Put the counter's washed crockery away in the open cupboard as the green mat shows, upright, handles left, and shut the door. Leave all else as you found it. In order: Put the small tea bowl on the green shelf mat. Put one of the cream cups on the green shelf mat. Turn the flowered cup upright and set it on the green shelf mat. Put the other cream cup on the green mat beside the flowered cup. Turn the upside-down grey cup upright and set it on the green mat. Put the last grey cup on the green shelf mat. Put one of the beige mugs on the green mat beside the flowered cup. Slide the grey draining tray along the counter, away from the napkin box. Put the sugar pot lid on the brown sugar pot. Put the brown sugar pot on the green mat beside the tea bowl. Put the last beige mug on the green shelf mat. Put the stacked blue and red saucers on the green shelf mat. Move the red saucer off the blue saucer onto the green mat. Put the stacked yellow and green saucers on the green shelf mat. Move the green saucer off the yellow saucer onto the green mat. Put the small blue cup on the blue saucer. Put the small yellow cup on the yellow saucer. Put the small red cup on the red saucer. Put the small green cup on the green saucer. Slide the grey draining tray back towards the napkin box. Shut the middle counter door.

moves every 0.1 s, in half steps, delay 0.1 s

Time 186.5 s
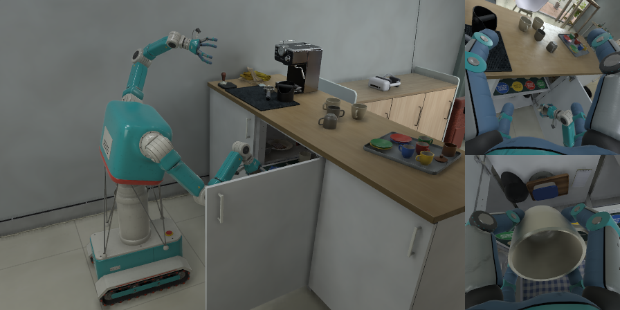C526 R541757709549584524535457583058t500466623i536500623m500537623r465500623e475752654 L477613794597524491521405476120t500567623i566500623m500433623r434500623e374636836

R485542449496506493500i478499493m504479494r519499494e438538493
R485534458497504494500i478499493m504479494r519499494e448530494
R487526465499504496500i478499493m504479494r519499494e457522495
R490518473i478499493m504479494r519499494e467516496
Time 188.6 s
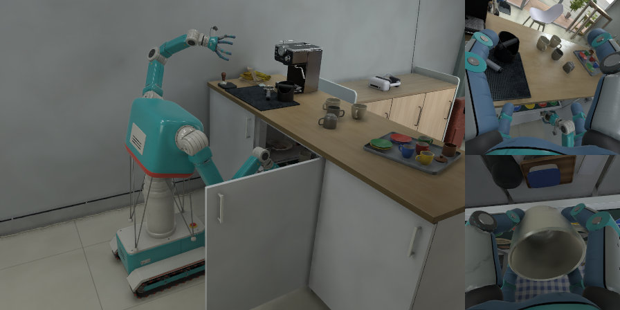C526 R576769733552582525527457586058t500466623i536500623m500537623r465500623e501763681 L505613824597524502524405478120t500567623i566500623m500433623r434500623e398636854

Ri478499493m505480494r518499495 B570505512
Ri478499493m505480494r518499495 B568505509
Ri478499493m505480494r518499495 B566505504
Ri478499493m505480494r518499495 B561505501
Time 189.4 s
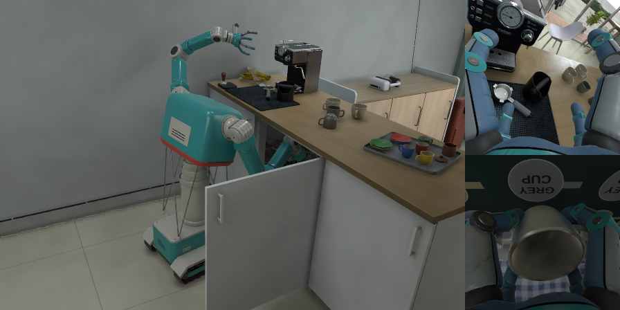C526 R615769780548582531516457589058t500466623i536500623m500537623r465500623e545763717 L534613862596524514526405481120t500567623i566500623m500433623r434500623e422636876

Ri478499493m505480494r518499495 B525505488
Ri478499493m505480494r518499495 B516506485
Ri478499493m505480494r518499495
Ri478499493m505480494r518499495
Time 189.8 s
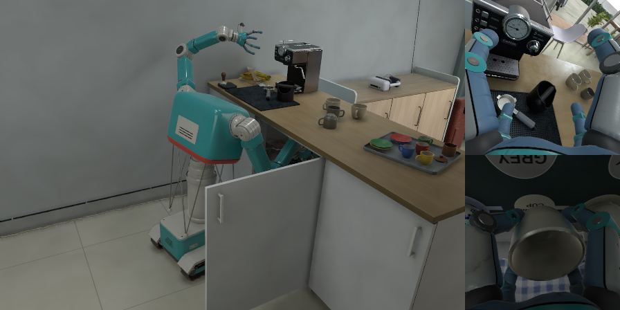C526 R622770785548582530517457589058t500466623i536500623m500537623r465500623e554763724 L541613867596524514526405481120t500567623i566500623m500433623r434500623e429636883

Ri478499493m505480494r518499495
Ri478499493m505480494r518499495
Ri478499493m505480494r518499495
Ri478499493m505480494r517499495
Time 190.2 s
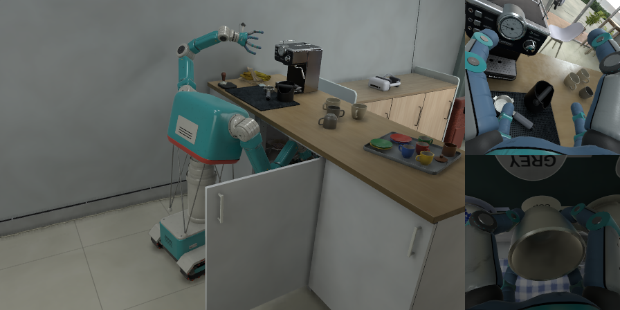C526 R623769783549582530518457589058t500466623i536500623m500537623r465500623e553763723 L542613866596523513526405481120t500567623i566500623m500433623r434500623e432636884

Ri478499492m505480494r517498495
Ri478499492m505480494r517498495
Ri479499493m505480494r517498495
Ri479499493m505480494r517498495
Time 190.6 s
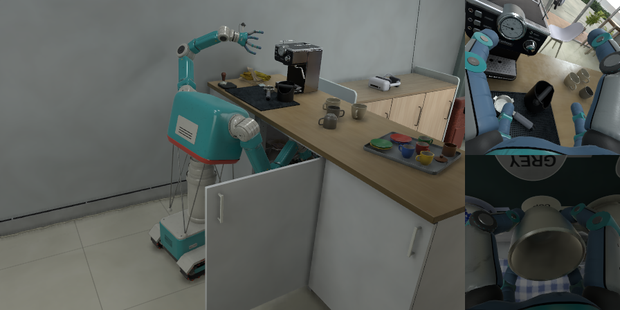C526 R623769783549582530518457589058t500466623i536500623m500537623r465500623e553763723 L542613866596523513526405481120t500567623i566500623m500433623r434500623e432636884

R500498500499500501500i479498493m505480494r517498495 B500500500
R504498501497500509500i479498493m505480494r517498495
R510500504496498516500i479498493m505480494r517498495
R517504505493498521500i479498493m505480494r517498495
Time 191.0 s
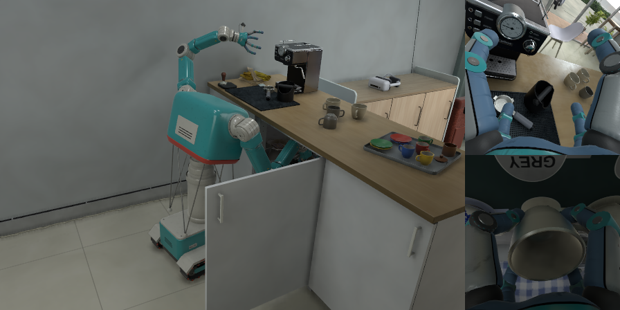C526 R623770784545584529519459589058t500466623i536500623m500537623r465500623e554762724 L542613866596523513526405481120t500567623i566500623m500433623r434500623e432636884

R520504508492498526500i479498493m505480494r517498495
R521504510491498530500i479498493m505480494r517498495
R523504511489498531500i479498493m505480494r517498495
R523504511489498531500i479498493m505480494r517498495
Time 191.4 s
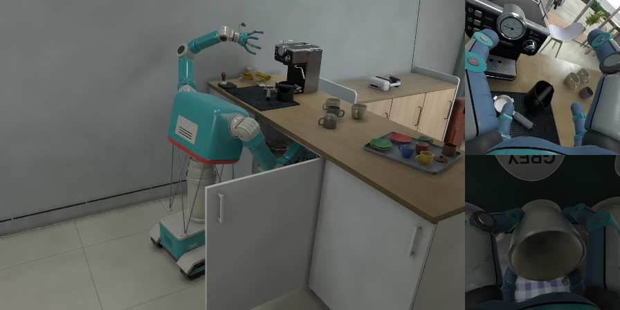C526 R628772786524594523526471592058t500466623i536500623m500537623r465500623e566754732 L542613866596524513526405481120t500567623i566500623m500433623r434500623e432636884

R523506511491498530500i479498493m505480494r517498495
R523506511492498528500i479498493m505480494r517498495
R523506511492498526500i479498493m505480494r517498495
R517508511493498521500i479498493m505480494r517498495
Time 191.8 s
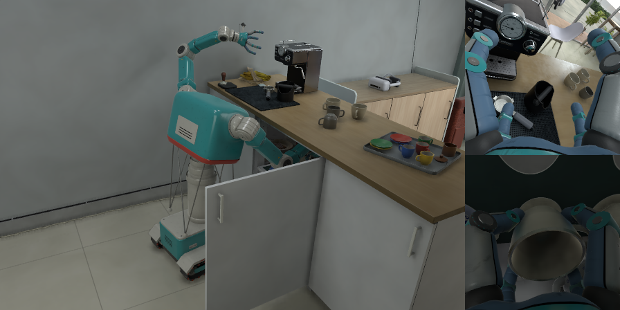C526 R632774788505598517529482594058t500466623i536500623m500537623r465500623e573747737 L542613866596524513526405481120t500567623i566500623m500433623r434500623e432636884

R511510508495500514500i479498493m505480494r517498495
R506510503499500507500i479498493m505480494r517498495
R503508500500500503500i479498493m505480494r517498495
R500506500i479498493m505480494r517498495
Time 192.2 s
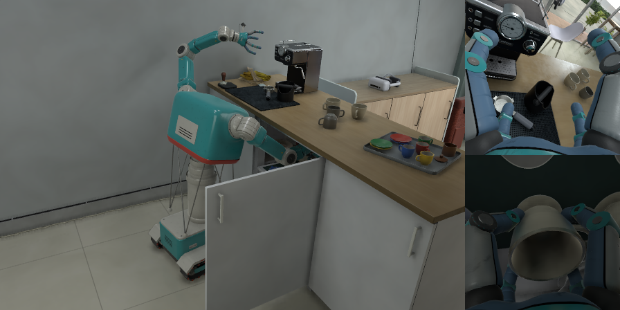C526 R634777789495599514529488595058t500466623i536500623m500537623r465500623e578740741 L542613866596523513526405481120t500567623i566500623m500433623r434500623e432636884

R500504500i479498493m505480494r517498495
Ri479498493m505480494r517498495
Ri479498493m505480494r517498495
Ri479498493m505480494r517498495
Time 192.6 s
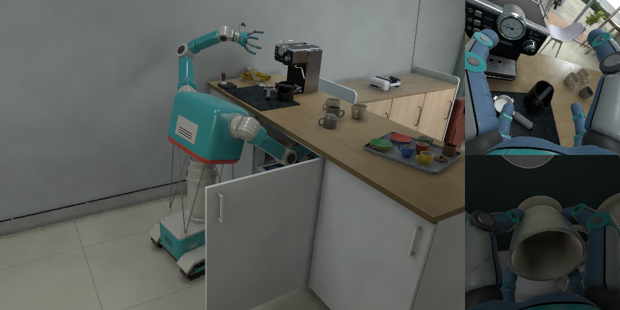C526 R634778789495599514530488595058t500466623i536500623m500537623r465500623e578740741 L542613866596523513526405481120t500567623i566500623m500433623r434500623e432636884

Ri479498493m505480494r517498495
Ri479498493m505480494r517498495
Ri479498493m505480494r517498495
R499500499i479498493m505480494r517498495
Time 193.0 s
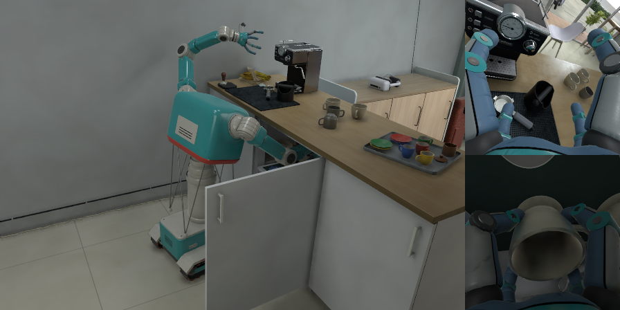C526 R634778789495599514530488595058t500466623i536500623m500537623r465500623e578740741 L542613866596523513526405481120t500567623i566500623m500433623r434500623e432636884

Ri479498493m505480494r517498495
Ri479498493m506480494r517498495
Ri479498493m506480494r517498495
Ri479498493m506480494r517498495
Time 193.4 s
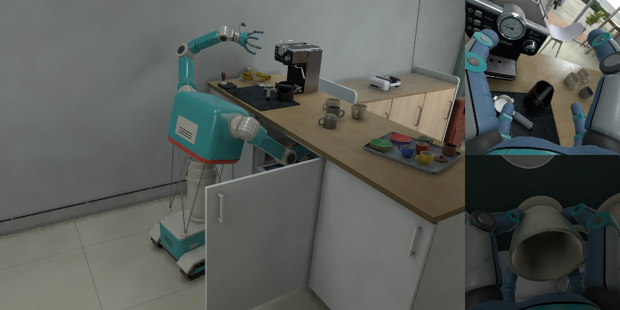C526 R634778789495599514530488595058t500466623i536500623m500537623r465500623e578740741 L542613866596523513526405481120t500567623i566500623m500433623r434500623e432636884

Rt500513496i481498495m503482496r515498496
Rt500506499i491499499m502492499r507499499
Rt500499500i501500500m500501500r499500500
Rt500498500i502500500m500502500r498500500
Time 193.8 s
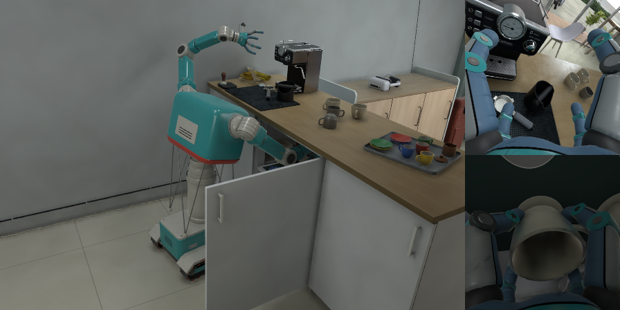C526 R634778789495599514530488595059t500465623i536500623m500538623r464500623e578740741 L542613866596523513526405481120t500567623i566500623m500433623r434500623e432636884

Rt500497500i503500500m500502500r497500500
Rt500496500i503500500m500503500r496500500
Rt500490500i509500500m500509500r491500500
Rt500489500i510500500m500510500r489500500
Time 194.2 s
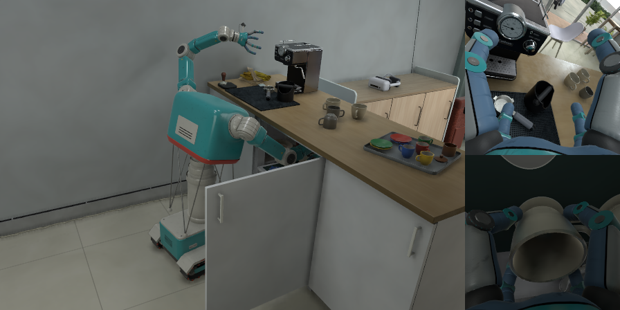C526 R634779789495599514530488595066t500461623i540500623m500541623r461500623e578740741 L542613866596524513526405481120t500567623i566500623m500433623r434500623e432636884

Rt500491500m500507500
hold
hold
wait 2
R499496499503500494500
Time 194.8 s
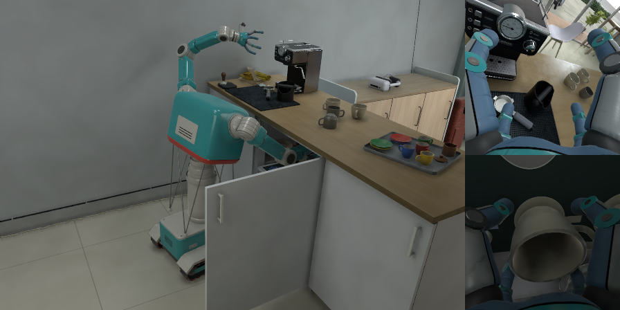C526 R634778789495599514530488595084t500451623i549500623m500549623r451500623e578740741 L542613866596523513526405481120t500567623i566500623m500433623r434500623e432636884

R499494499507500487500
R497492497511502480500
R496490499514502474500
R494486497515502470500
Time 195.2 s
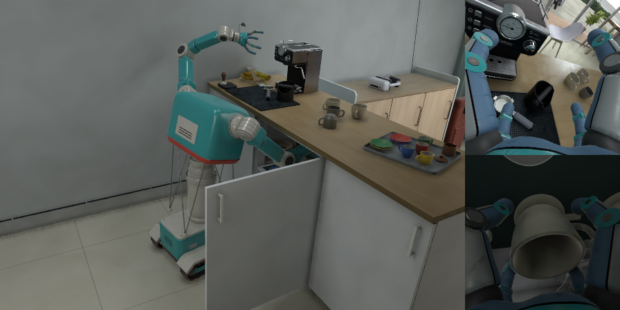C526 R634778789506598520529479594084t500451623i549500623m500549623r451500623e573747737 L542613866596524513526405481120t500567623i566500623m500433623r434500623e432636884

R494482497515504467500
R491478497514504466500
R490476496512502464500
R483474489511502466500
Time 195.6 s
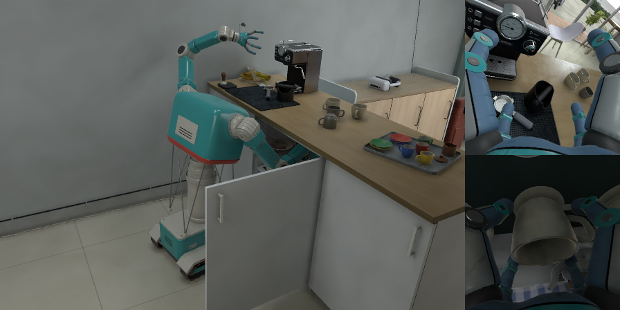C526 R633775789527592529524465590084t500451623i549500623m500549623r451500623e567754732 L542613866596524513526405481120t500567623i566500623m500433623r434500623e432636884

R473474482509504470500e447536471
R460474472508504474500
R450478465507502481500
R450484465507500487500
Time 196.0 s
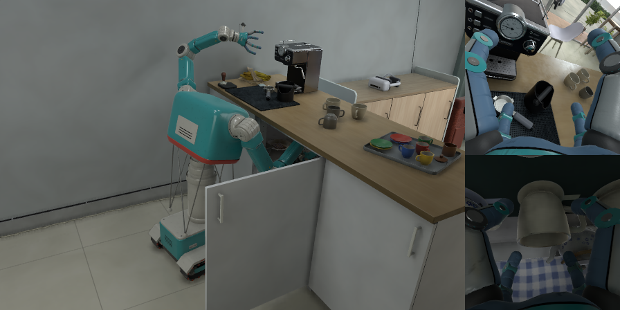C526 R628769786547581534517454587084t500451623i549500623m500549623r451500623e556761725 L542613866596523513526405481120t500567623i566500623m500433623r434500623e432635884

R456488471506500491500
R471492481
hold
hold
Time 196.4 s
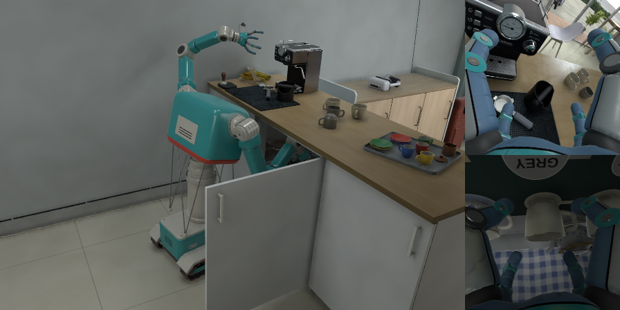C526 R620767779553577536514450585084t500451623i549500623m500549623r451500623e547766719 L542613866596523513526405481120t500567623i566500623m500433623r434500623e432636884

hold
hold
B497500500
B489500500
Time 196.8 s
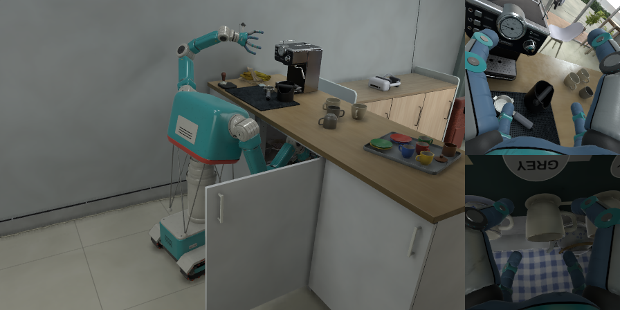C526 R620767779553577536514450585084t500451623i549500623m500549623r451500623e547766719 L542613866596524513526405481120t500567623i566500623m500433623r434500623e432636884

B479500500
B469500501
B460500502
B451500502
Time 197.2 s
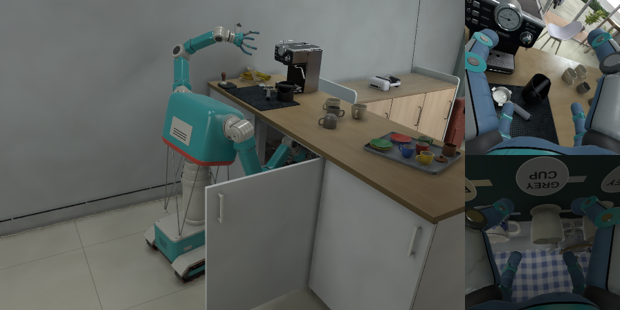C526 R611767773553577536515450585084t500451623i549500623m500549623r451500623e540766713 L534613859596524513526405481120t500567623i566500623m500433623r434500623e425635879

B444500502
B439499502
B435499503
B432499502
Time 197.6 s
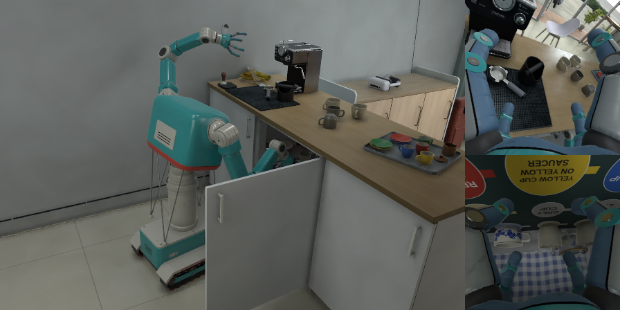C526 R592767758553577536514450585084t500451623i549500623m500549623r451500623e522766699 L514613845596524513526405481120t500567623i566500623m500433623r434500623e407636864

B431500501
B433500501
B434500501
B438500501
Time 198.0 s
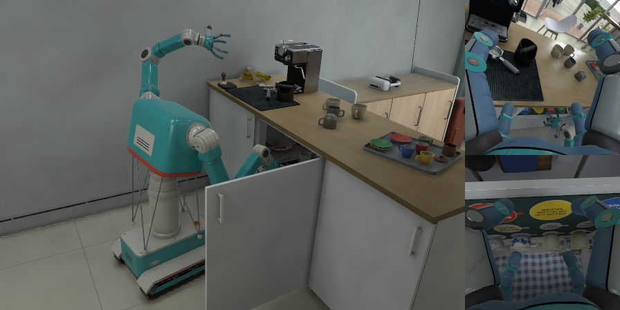C526 R569767740553577536514450585084t500451623i549500623m500549623r451500623e499766682 L491613827596524513526405481120t500567623i566500623m500433623r434500623e383636847

B444500501
B452500501
B460500501
B469499502
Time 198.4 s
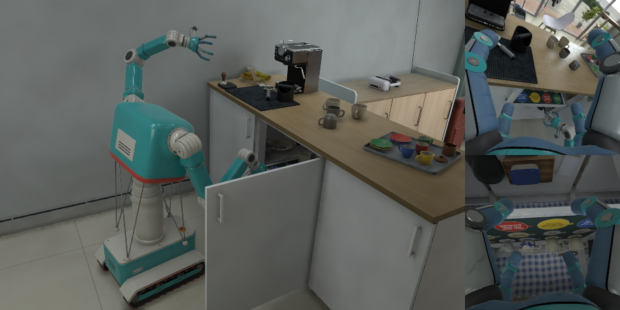C526 R551767726553577537514450585084t500451623i549500623m500549623r451500623e480766667 L472613813596523513526405481120t500567623i566500623m500433623r434500623e364636832

B479499502
B489500500
hold
hold
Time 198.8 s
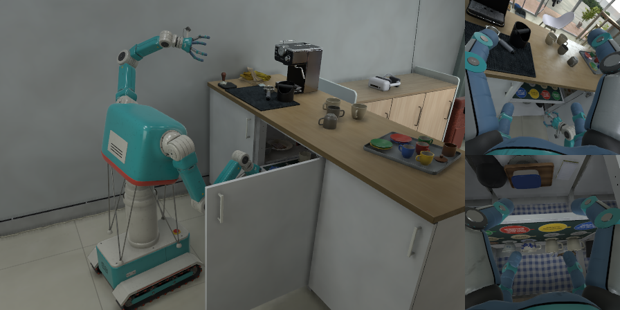C526 R544767722553577537514450585084t500451623i549500623m500549623r451500623e473766661 L466613808596523514526405481120t500567623i566500623m500433623r434500623e356636826

hold
hold
hold
B500500500
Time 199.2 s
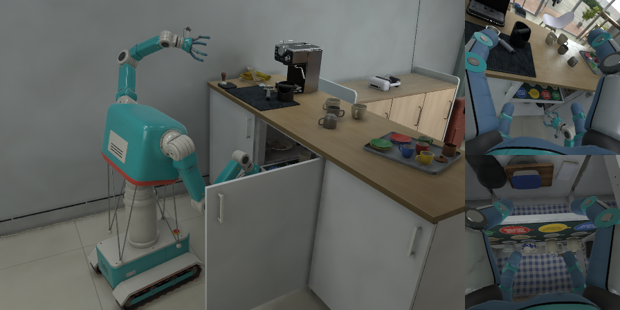C526 R545767722552577537514450585084t500451623i549500623m500549623r451500623e473766661 L466613808596523514526405481120t500567623i566500623m500433623r434500623e356636825

R500494503
R502484510501496499500e514494500
R503468525503490497500e535488498
R506448539503482494500e558478498
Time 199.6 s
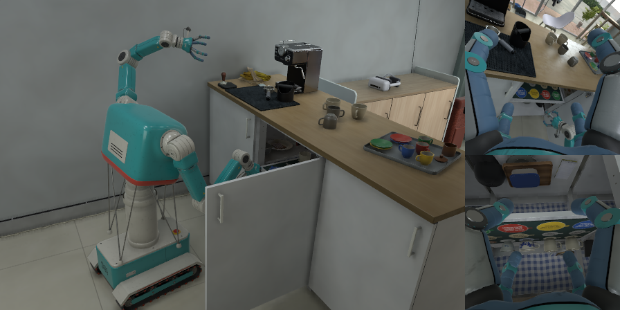C526 R545765724552576538512449585084t500451623i549500623m500549623r451500623e474765661 L466613808596523514526405481120t500567623i566500623m500433623r434500623e356635825

R507432551501478493500e576466499
R505422552498474493500e590452498
R504414548496472493500e600438497
R502410541493474493500e603424494
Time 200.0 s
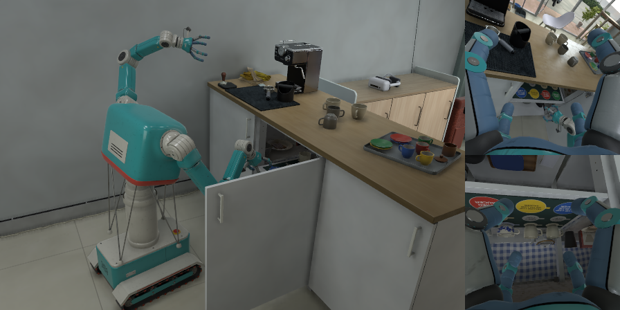C526 R546750735549574547494449586084t500451623i549500623m500549623r451500623e490758661 L466613808596523514526405481120t500567623i566500623m500433623r434500623e356635825

R501408531490476493500e602410493
R502410516484478493500e596398490
R506416500483484495500e585392484
R510420487482490496500e572390480
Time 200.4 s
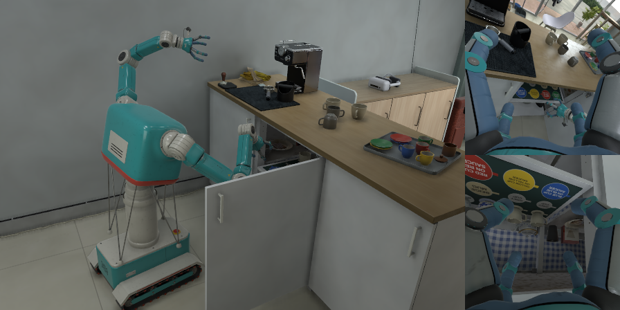C526 R547731741545576548477458588084t500451623i549500623m500549623r451500623e511739660 L466613809596523514526405481120t500567623i566500623m500433623r434500623e356636825

R512426476482496496500e556394479
R511434469483500497500e541406478
R509444467486502500500e529418478
R508454472489502500500e519434480
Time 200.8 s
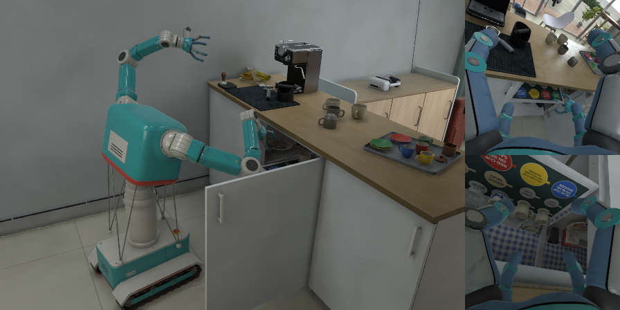C526 R549717735545580538474471592084t500451623i549500623m500549623r451500623e524717655 L466613808596523514526405481120t500567623i566500623m500433623r434500623e356636825

R505468480492502500500e511456486
R503482489497502500500
R500492494
hold
